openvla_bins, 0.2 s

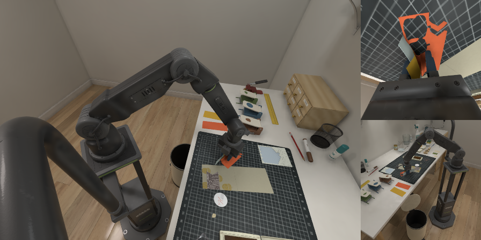R 219 163 712, 1 72 69, 72 48 -51, 22. Camera 1390, 0 -71 -70

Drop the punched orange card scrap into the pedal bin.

128 128 128 128 128 128 0
